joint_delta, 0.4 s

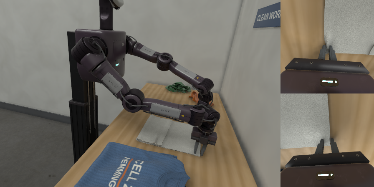R joints 44 -5 -4 43 -24 -91 -59, 630 -129 815, -6 0 -100, 100 -2 -6, 22. L joints 78 -6 -126 18 -67 30 33, 625 129 815, -5 0 -100, -100 -1 5, 10. Torso joints 761. Base. Camera 519 -890 1372, -25 90 -36, 95 29 7

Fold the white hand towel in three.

R497502496499501508501496 L494490470485511527509497 B500500500
